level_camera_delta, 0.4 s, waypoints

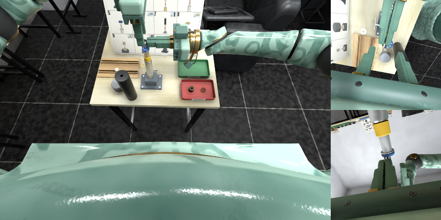R -47 321 361, -100 1 0, 0 0 -100, 2. L -72 291 355, -1 100 0, -1 0 -100, 41. Base. Head 0 69. Camera 1322, 0 93 36, 100 0 0

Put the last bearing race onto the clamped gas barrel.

R500479499500500500498 L507482500 B500500500
